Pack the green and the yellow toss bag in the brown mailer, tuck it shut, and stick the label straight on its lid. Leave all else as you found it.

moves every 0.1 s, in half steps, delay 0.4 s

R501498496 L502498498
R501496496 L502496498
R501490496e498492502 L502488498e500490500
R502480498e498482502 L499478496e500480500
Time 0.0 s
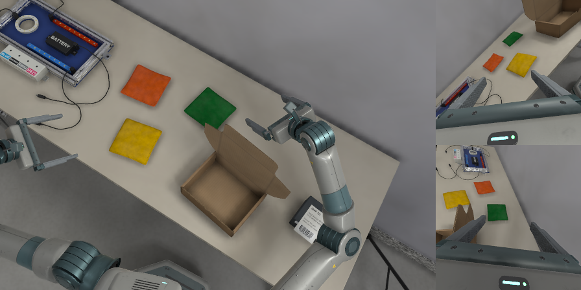C566 R555769394466567566582487556128e607782295 L397800380566555551538534414128e330834306

R500468498e498470502 L499466496e500470500
R500458498e498462502 L499458496e500460500
R499448496e498452502 L502448498e500450502
R501438496e498444502 L502440498e498442502
R501432496e496436503 L502432498e497434507
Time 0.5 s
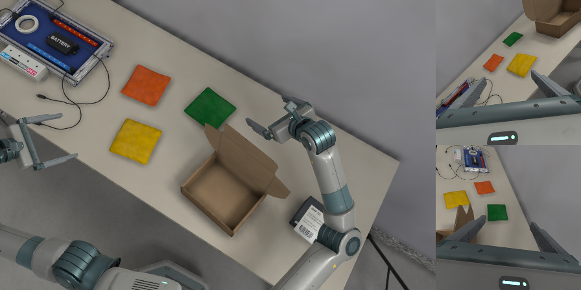C566 R555768394466567566582487556128e607780295 L397799380566555551538534414128e330833306

R502434498e496440503 L501434496e497438505
R502442498e498444502 L499440496e498442502
R502446498e498450502 L500446498e500448500
R501446496e500450500 L502446498e500448500
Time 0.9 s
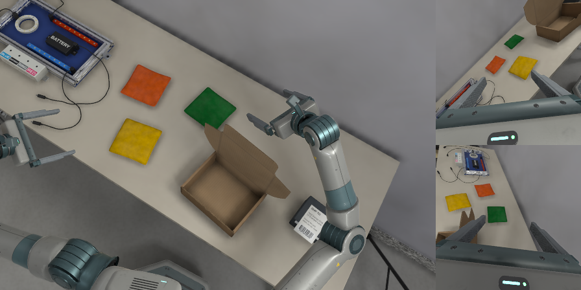C566 R555758394466567566582487556128e607770295 L397789380566555551538534414128e330822307

R501444496e498448502 L502444498e500446502
R501444496e498446502 L501442496e500444502
R502442498e498444502 L501442496e500444502
R502444498e498446502 L502444498e500446500
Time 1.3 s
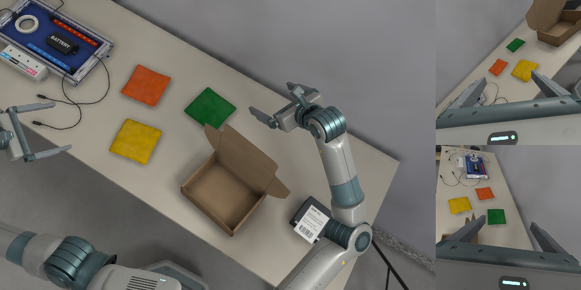C566 R555748394466567566582487556128e606760295 L397779380566555551538534414128e329812307

R501444496e498446502 L502444498e500446500
R501444496e498446502 L502442498e500444500
R501442496e498444502 L501442496e500442500
R501442496e498444502 L501440496e500442500
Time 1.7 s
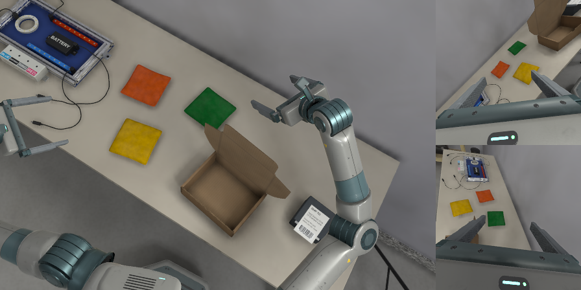C566 R555739394466567566582487556128e606750295 L397770380566555551538534414128e329803307

R501442496e498444502 L501442496e500444500
R501442496e498446502 L500442498e500444500
R502442498e498444502 L500442498e500444500
R502440498e498444502 L500440498e498442500
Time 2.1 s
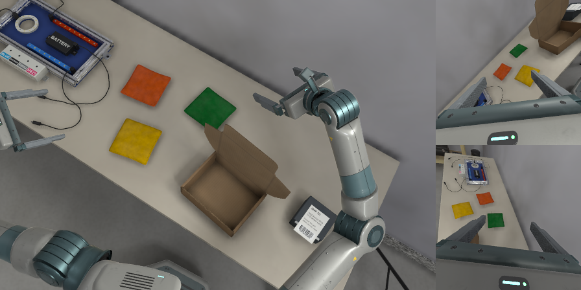C566 R555729394466567566582487556128e606741295 L397760380566555551538534414128e329793307

R500444498e498446502 L501444496e500444500
R499442496e498446502 L501442496e500444500
R501444496e498446502 L501442496e500444500
R501440496e498444502 L501440496e500442502
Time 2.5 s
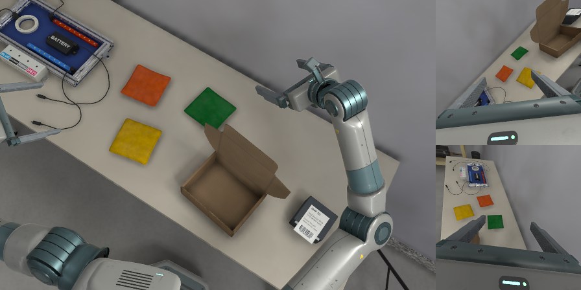C566 R555721394466567566582487556128e606734295 L397752380566555551538534414128e329786307

R501444496e500446500 L501442496e500444500
R501448496e500450500 L501448496e502448498
R501458496e502458500 L502458498e501456494
R501468496e500470500 L502468498e501468496
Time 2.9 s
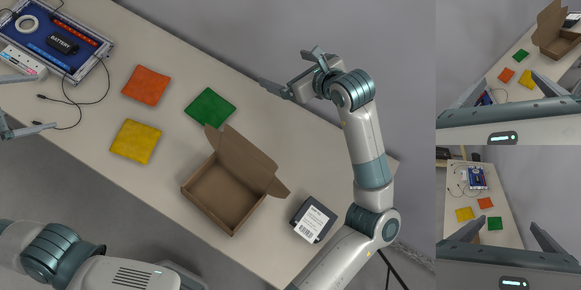C566 R555711394466567566582487556128e606724295 L397742380566555551538534414128e329776307

R501480496e500482500 L502480498e500480498
hold
hold
hold
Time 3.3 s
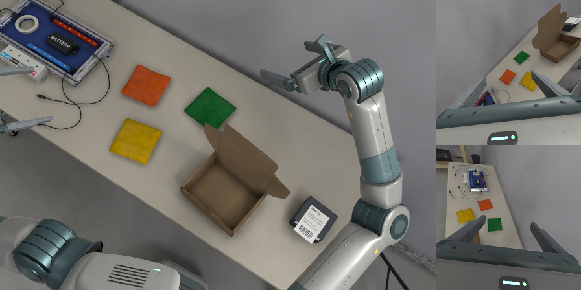C566 R555702394466567566582487556128e607715295 L397733380566555551538534414128e330767307

B499502497
B497509486
B493519469
B490530453
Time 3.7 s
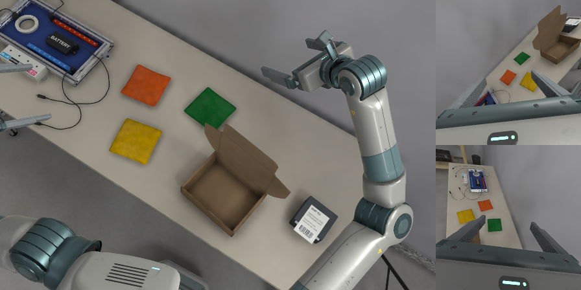C566 R555700394466567566582487556128e607713295 L397731380566555551538534414128e330765306

B487538441
B486543433
B485545430
B486543433
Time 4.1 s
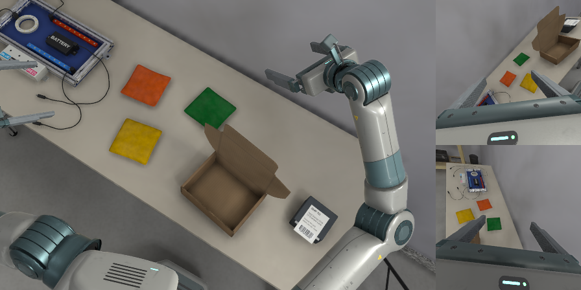C566 R560700389470567568585487551128e604713284 L402731385569555547533534412128e329765318

B487538440
B490530451
B493521466
B497510483
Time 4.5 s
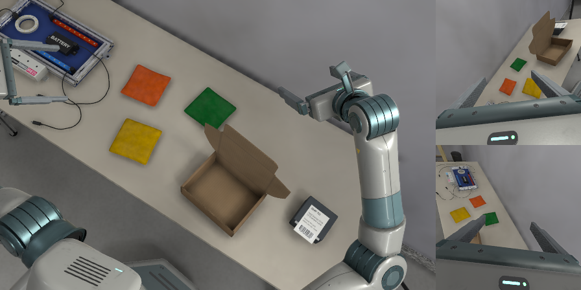C566 R568700372484567572593486534128e592713260 L412731399577555533516534407128e329765347

hold
hold
hold
hold
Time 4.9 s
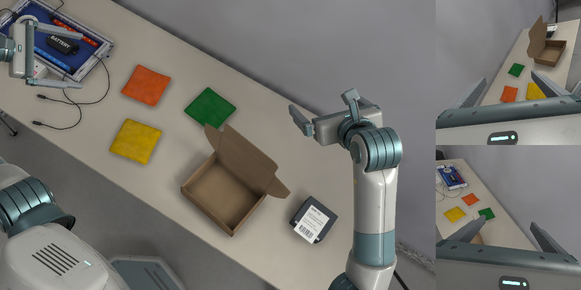C566 R573700360493567574597487522128e585713248 L422731407580555523504534406128e332765363

hold
hold
hold
hold
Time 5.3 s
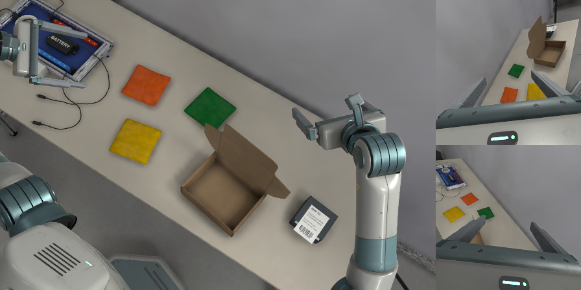C566 R575700360493567574597487521128e585713248 L423731406580555523503534406128e332765363

L501496494
hold
hold
hold
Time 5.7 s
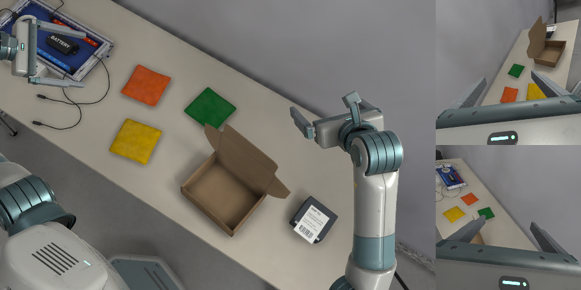C566 R574700360493567574597486522128e585713248 L422731406580555523504534406128e332765363

E495499
E476497
E451495
E435493
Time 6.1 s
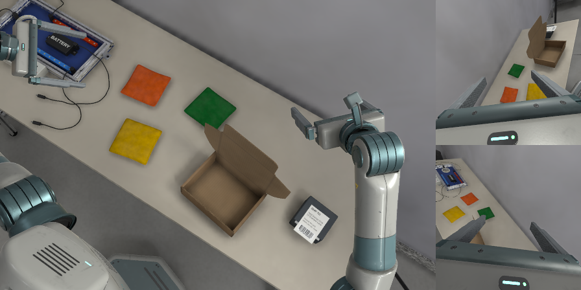C566 R574700360493567574597487522128e585713248 L422731406580555523504534406128e332765363

E441494
hold
hold
hold
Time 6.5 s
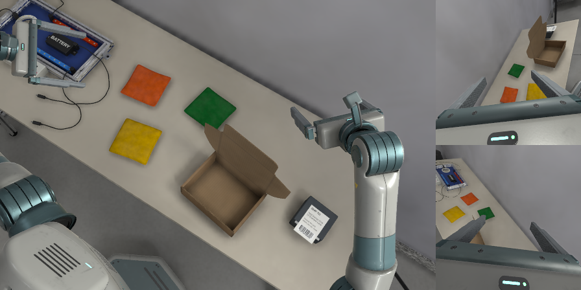C566 R574700360493567574597487522128e585713248 L422731406580555523504534406128e332765363

hold
hold
hold
hold
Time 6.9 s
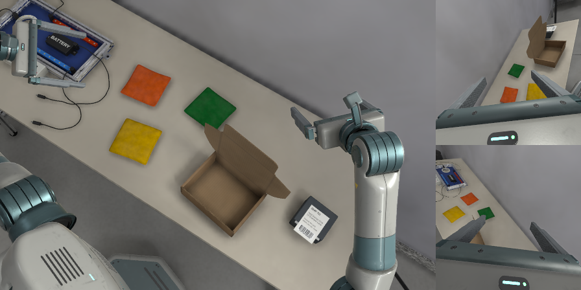C566 R574700360493567574597487522128e585713248 L422731406580555523504534406128e332765363

R502512491500498500460 L501510496499502502500
R502530486500494500460 L505524494
R504562477500490503460 L509552492495506503500
R508588470499484504462 L514576491493510505500
R512610462500480506500 L516596490489512506500
R510620461500478506500 L518606489489512506500
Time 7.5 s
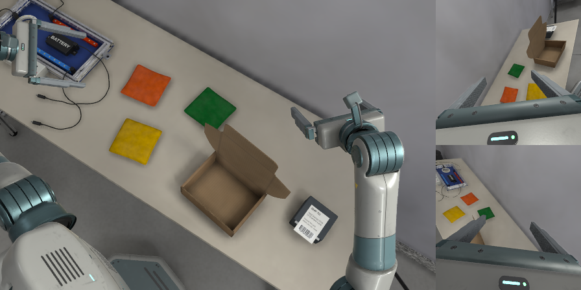C566 R574701360493567573597487522098e585714248 L422732406580556522503533406128e332766362

R510626458500478506500 L518610489488512508500
R507624458498478506500 L516610490491514508500e501530469
R508626457498478506500 L516610490489514509500
R508626457499478504500 L516610490489514509500
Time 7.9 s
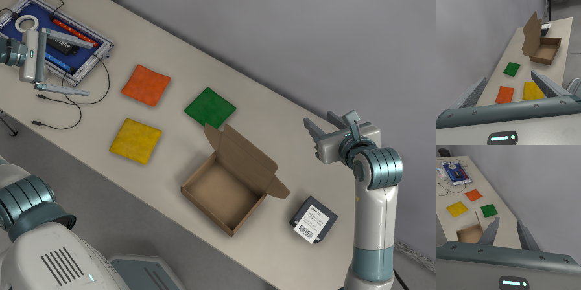C566 R575714356486567572595488530050e587724242 L424743406580558517498530405128e333771359

R508626457499478504500 L516610490489512509500
R510626455499478504500 L516610490491512508500
R510626458498478506500 L516610490489512506500
R510626458498478506500 L516608490489512506500
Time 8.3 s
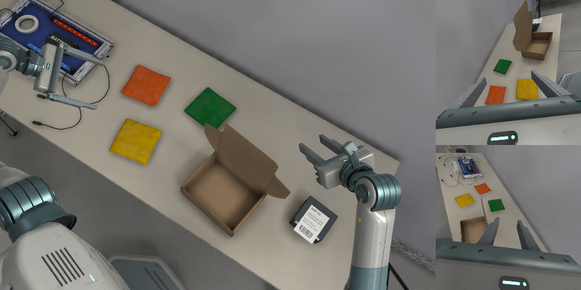C566 R577736349474567570590492542050e588739233 L428763404578562506489523403128e333777353

R510626458498478506500e479566479 L516608490489512506500
R508626457499478504500 L516608490489512509500
R508626457500476506500 L516610490489512509500
R510624455500478506500 L516608490489514509500
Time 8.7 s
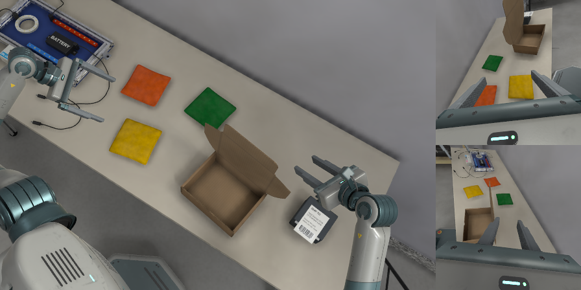C566 R579761342462567564584495555050e585755224 L431785403575566494479515403128e335782349

R510620458499478504500 L514604491491512508500
R510612461499480504500 L512596492492512506500
R506588468497484503500 L509576492493508505500
R504562477499490502500 L508552494496506505500
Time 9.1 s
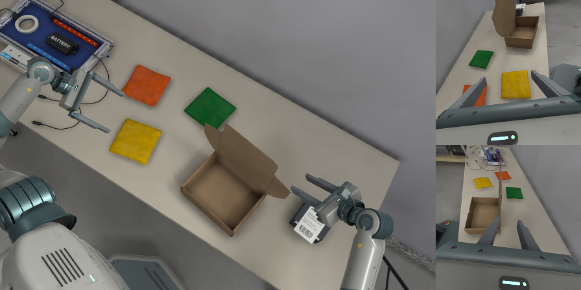C566 R580783335451565558575498566050e581765220 L434804402571569484471507404128e337785349

R502530486 L504526495
R499512492500498500500
hold
hold
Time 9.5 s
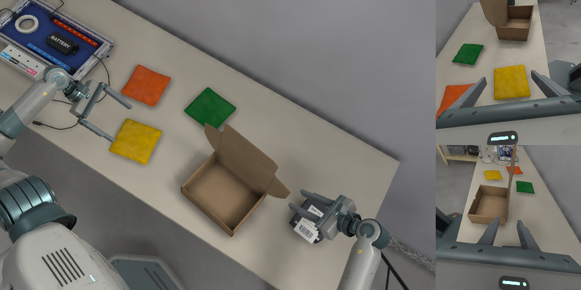C566 R582801329443564552567500574050e579770220 L437820401567570476465501406128e341787351

hold
hold
hold
R500496497
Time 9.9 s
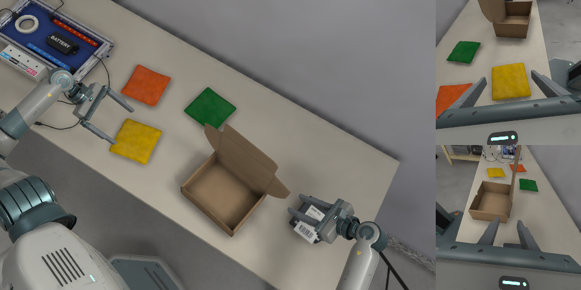C566 R582804328442564551566500575050e579771220 L437822401566571475464500407128e341788351

R500494494 L498496496
hold
hold
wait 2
L503506497
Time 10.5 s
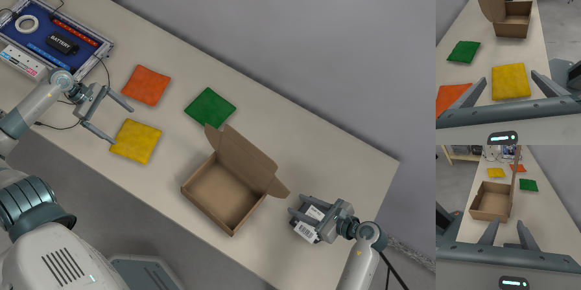C566 R582803328442564551566500575050e579771220 L437822401566571475464500407128e341788351

L508518494
L518538492
L525558490
L530570489500500500500
L530578489e536538489
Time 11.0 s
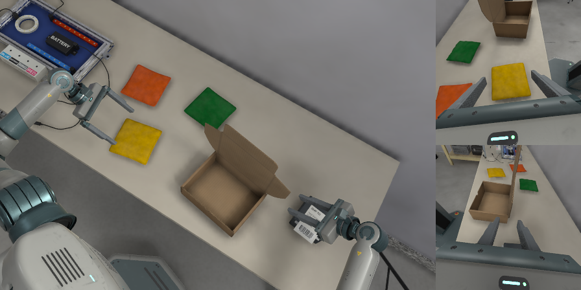C566 R582803328442564551566500575050e579771220 L437823400566571475464500407128e341788351

L525572490
L518564492
L508552494
L503542497
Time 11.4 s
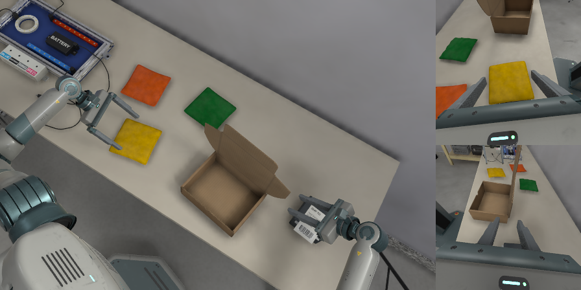C566 R582803328442564551566500575050e579771220 L442835399566571474464500407128e345793349

L501530498
L500520497
hold
L498510496499500502490
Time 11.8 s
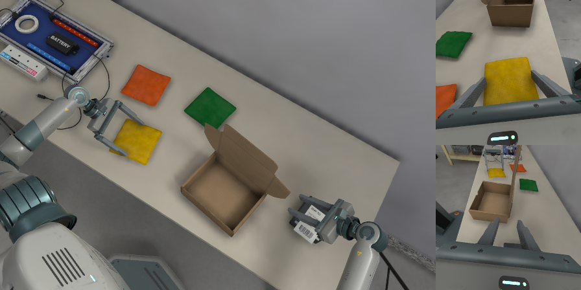C566 R582803328442564551566500575050e579771220 L444844398566571475464500407128e348796347

L498510496499500502490
L498508496500500503490
L498508496500500503490
L498508496502500501490
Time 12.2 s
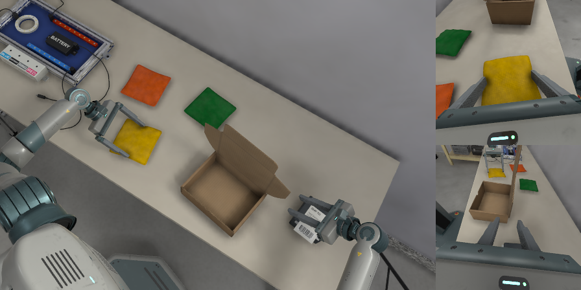C566 R582803327442564551566500575050e579771220 L445846398567570475464500407128e349797347

L498508499502500501490
L498508499502500501490
L498508499500500503490
L498508499502500501490
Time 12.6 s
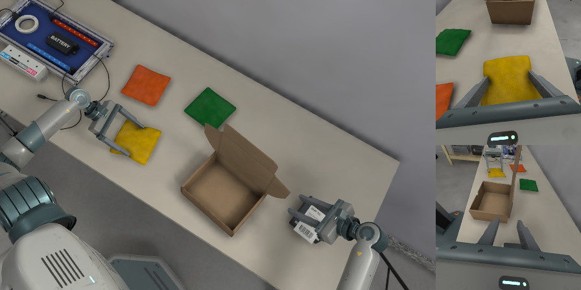C566 R582803327442564551566500575050e579771220 L445847398566570475464500407109e349797347

L498508499499500502490
L498508496499500502490
L498508496500500503490
L498508496500500503490
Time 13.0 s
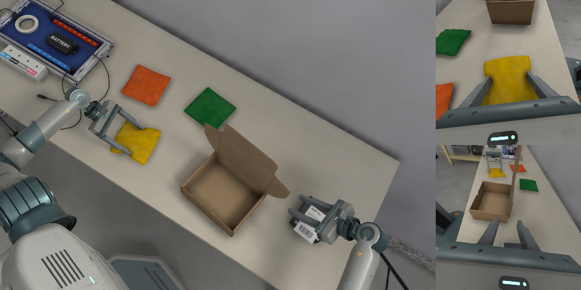C566 R582803327442564551566500575050e579771220 L445847398566570475464500407093e349797347

L498508496500500503490
L497508497499500502490
L497508497500500500490
L497508497502500501490
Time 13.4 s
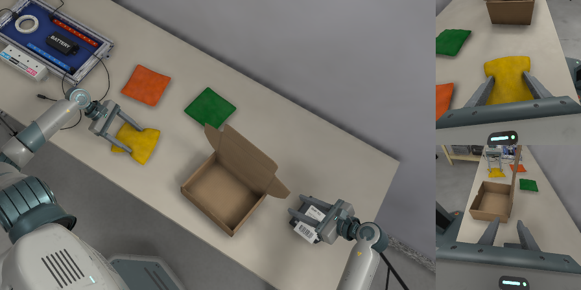C566 R582803327442564551566500575050e579771220 L445846398566570475464500407078e349797347

L498508496500500503490
L498508496500500503490
L498508496499500502490
L497508497499500502490
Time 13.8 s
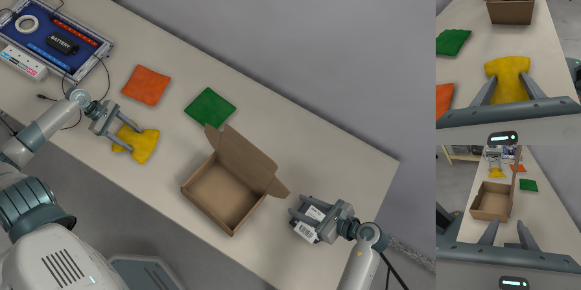C566 R582803327442564551566500575050e579771220 L445846398567570474464500407064e349797347

L497508497500500503490
L497508497500500503490
L498508496502500501490
L498508496500500500490
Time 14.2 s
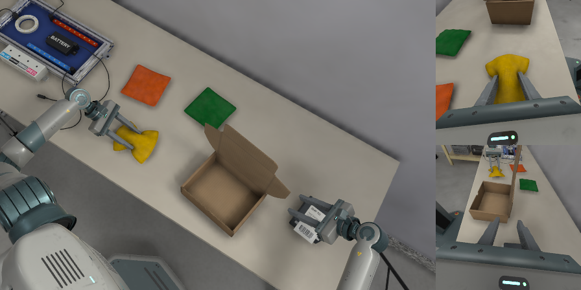C566 R582803327442564551566500575050e579771220 L445847398567570474464500407050e349797347

L498508496499500502490
L497508497500500503490
L497508497500500503490
L497508497500500503490
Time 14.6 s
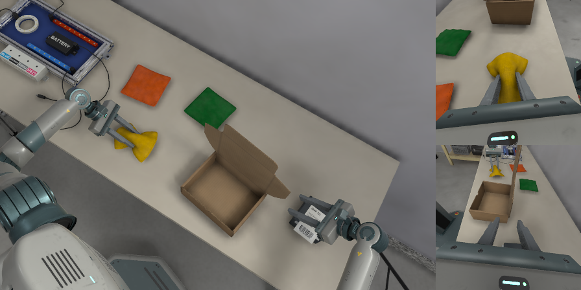C566 R582803327442564551566500575050e579771220 L445847398567570475464501407035e349797347

L497508497499500502490
L497508497500500503490
L497508497500500503490
L498508496500500503491
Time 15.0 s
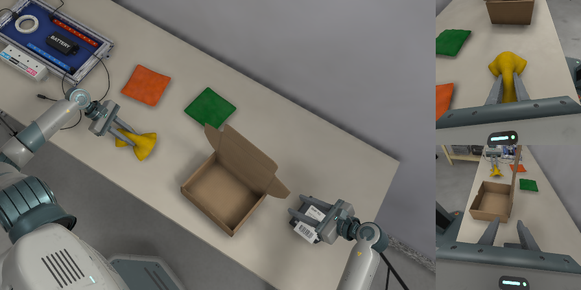C566 R582803327442564551566500575050e579771220 L445847398567570475464500407022e349797347

L498508496499500502492
L498508496499500502493
L497508497502500501493
L497508497502500501493
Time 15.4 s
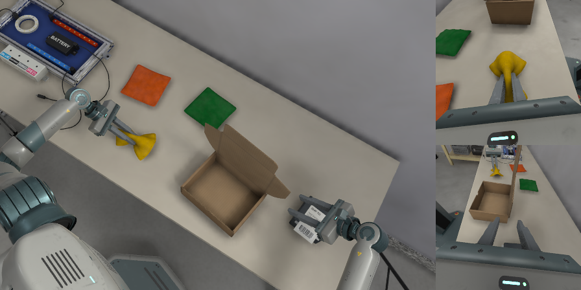C566 R582803327442564551566500575050e579771220 L445847398566570475464500407015e349797347

hold
hold
hold
hold
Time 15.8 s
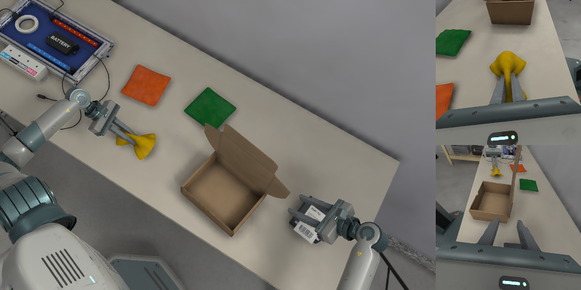C566 R582803327442564551566500575050e579771220 L445847398567570475464501407014e349797347

hold
hold
hold
hold
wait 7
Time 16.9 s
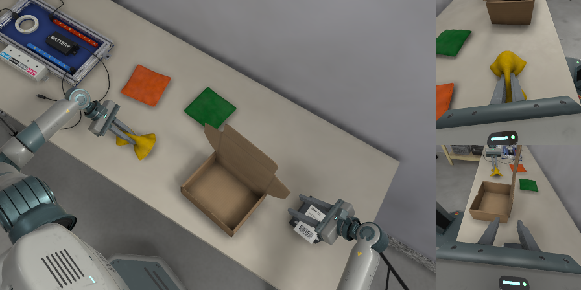C566 R582803327442564551566500575050e579771220 L445847398567570475464501407013e349797347

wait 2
L497498497e506504500
L498484496
L500460497
L504434493
L516416482500502500500
L530410465500504500500
L549410447500508500500e507490525
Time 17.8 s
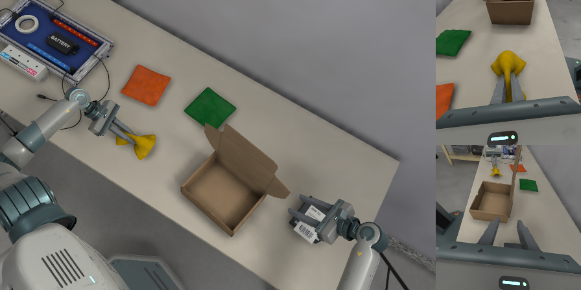C566 R582803327442564551566500575050e579771220 L445846398566570475464500407013e349798346

R500500497 L565412432500510500500e520496528
L575414423502512501500e531500535
L578416420502512501500
L578420420502512501500
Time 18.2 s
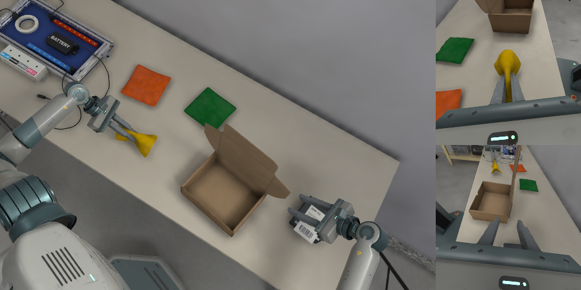C566 R582803328442564551566500575050e579771220 L447834396565571474463500407013e347794349

L578422420500512500500
L582428421500514500500e574508552
L585438423500514500500
L591452426500512500500
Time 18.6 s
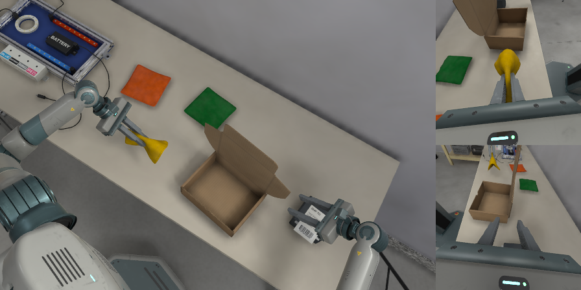C566 R582804328442564551566501575050e579771220 L459820384562573471458501409013e350793354

L596464430500512500500
L600476434500512500500
L603486436502512501500e629528522
L608500440502512501500e635530509
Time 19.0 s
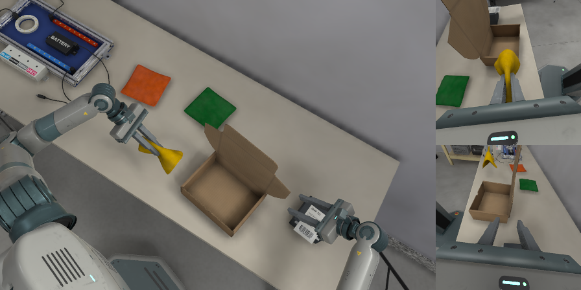C566 R582803328442564551566500575050e579771220 L473808371559574467451501413013e361794363

L612512444502512501500e635530498
L615524447502512501500e631526490
L617530448502512501500e628522484
L616530450502510501500e621518480
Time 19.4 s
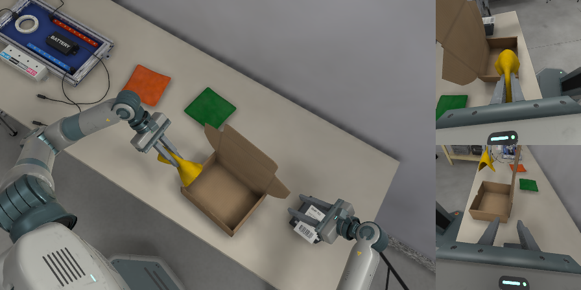C566 R582804328442564551566500575050e579771220 L490804359556574463445500417013e381797370

L607528453502510501500e611512480
L584522464
L558516476501504498500
L529506488
